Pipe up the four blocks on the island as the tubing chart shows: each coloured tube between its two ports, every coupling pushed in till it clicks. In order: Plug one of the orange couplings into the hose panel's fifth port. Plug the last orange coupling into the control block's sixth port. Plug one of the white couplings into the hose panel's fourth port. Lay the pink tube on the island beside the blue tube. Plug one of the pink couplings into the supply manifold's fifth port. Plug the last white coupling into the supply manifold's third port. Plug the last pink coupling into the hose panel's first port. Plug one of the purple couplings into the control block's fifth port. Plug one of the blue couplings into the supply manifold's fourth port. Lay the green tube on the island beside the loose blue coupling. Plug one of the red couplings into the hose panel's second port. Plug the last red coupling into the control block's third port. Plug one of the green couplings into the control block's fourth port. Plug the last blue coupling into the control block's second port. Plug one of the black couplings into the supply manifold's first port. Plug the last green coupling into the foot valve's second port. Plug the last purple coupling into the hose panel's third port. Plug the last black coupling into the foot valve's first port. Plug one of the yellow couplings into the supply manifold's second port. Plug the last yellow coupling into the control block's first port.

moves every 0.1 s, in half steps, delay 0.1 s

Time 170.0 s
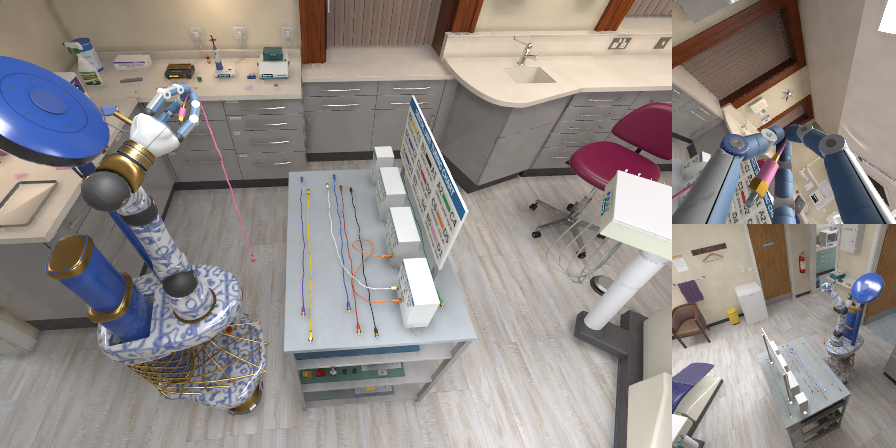C549 R420584409544469585570452447003t500491647i509505648m492504647e362663402

hold
B501502499
B501503498
B501503498
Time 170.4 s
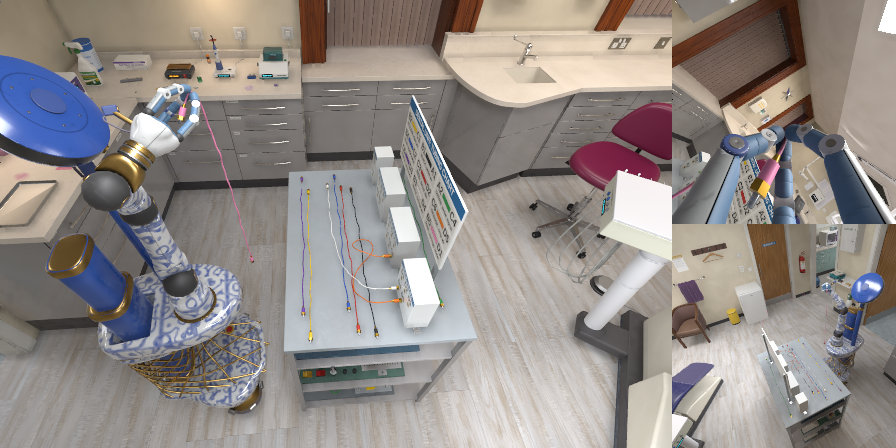C549 R420584410544469584570453446003t500491647i509505648m492504647e363663402

B501503498
B502503498
B502504498
B502504498
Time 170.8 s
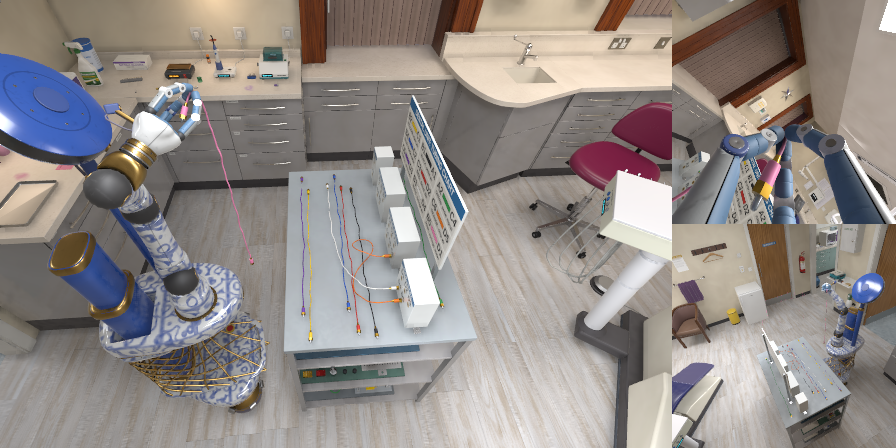C549 R421584412544469584570453446003t500491647i509505648m492504647e363663404

B501504497
B501504497
B502505497
B502505498
